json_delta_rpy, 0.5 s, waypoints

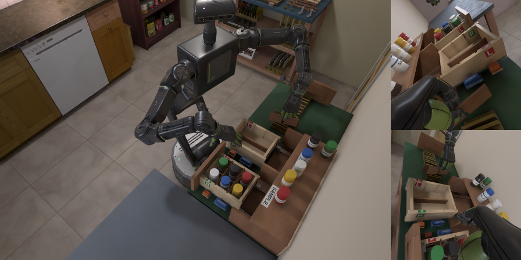R 408 -257 264, 0 0 -100, 48 88 0, 96, tips 15 -12 123, 21 106 124, 4 106 125, -13 107 122, -28 104 102. L 442 186 132, 0 0 -100, -31 95 0, 0, tips 17 -42 123, 21 -58 124, 5 -56 121, -10 -40 66, -21 -39 60. Base. Camera 823 -783 1213, -46 40 -79, 66 75 -1

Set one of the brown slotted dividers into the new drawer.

{"right": {"position": {"x": 0.5, "y": -0.4, "z": -0.1}}, "left": {"position": {"x": 5.0, "y": -97.8, "z": 80.2}, "rotation": {"roll": 0.4, "pitch": 2.4, "yaw": 33.8}, "thumb": {"thumb_x": 1.3, "thumb_y": -18.0, "thumb_z": -8.0}, "index": {"index_x": -0.5, "index_y": 8.1, "index_z": -2.9}, "middle": {"middle_x": 0.1, "middle_y": 7.5, "middle_z": -4.1}, "ring": {"ring_x": 0.0, "ring_y": -0.1, "ring_z": -0.4}, "little": {"little_x": 0.2, "little_y": 0.0, "little_z": 0.0}}}
